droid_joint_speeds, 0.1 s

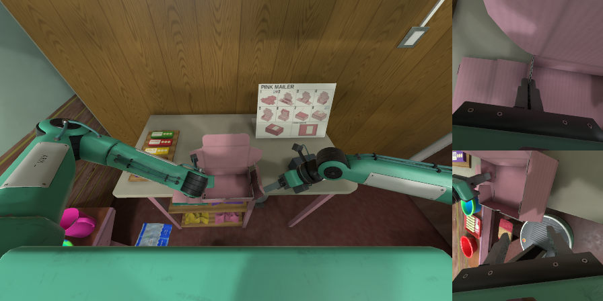R joints 68 71 -89 137 83 -50 39, 384 -175 991, 6 56 -83, 41 -77 -49, 68. L joints 80 31 -118 126 31 -79 112, 469 102 891, 52 1 -85, 2 -100 0, 2. Torso joints 720. Base. Head 0 50. Camera 132 -1 1507, 64 0 -77, 0 -100 0

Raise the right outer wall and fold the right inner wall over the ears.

[-0.35, 0.25, -0.01, -0.27, 0.35, 0.79, 0.12, 0.38, 0.00, 0.00, 0.00, 0.00, 0.00, 0.00, 0.00, 1.00, 0.000, 0.000, 0.000, 0.00, 0.00, 0.00]
